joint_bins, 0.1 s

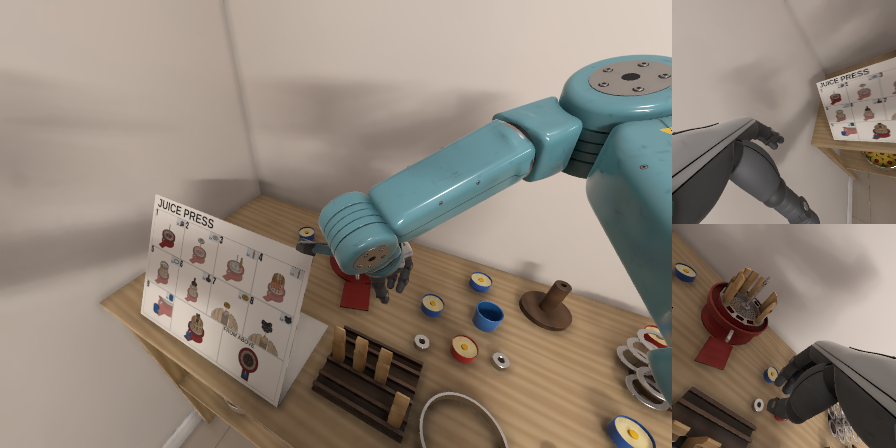R joints 118 34 -117 128 81 -103 144, 388 -223 1051, -10 -8 -99, 56 -83 1, 18, tips 15 30 125, 21 63 125, 4 63 125. L joints 82 69 -30 111 79 -107 31, 430 387 1268, 0 0 -100, -100 0 0, 96, tips 15 12 123, 21 -106 124, 4 -106 125. Torso joints 358. Base. Head -20 37. Camera 132 -30 1428, 75 -27 -60, -34 -94 0

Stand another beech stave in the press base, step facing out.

121 120 127 135 125 128 137 49 128 128 128 128 128 128 128 128 128 128 128 128 128 128 128 128 255 128 128 128 128 128 128 128 128 128 128 128 128 128 128 128
